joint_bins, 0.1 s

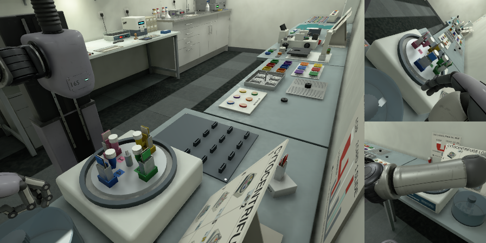R joints 112 59 61 55 -39 -93 -97, 504 -354 195, 0 0 -100, -1 100 0, 65, tips 13 -1 104, 20 76 106, 5 77 105, -8 34 56. Torso joints 722. Base. Camera 853 -355 489, -52 67 -52, 81 59 -5

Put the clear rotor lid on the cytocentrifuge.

129 138 125 139 124 132 127 198 128 131 129 128 127 128 128 127 128 128 128 128 128 128 128 128
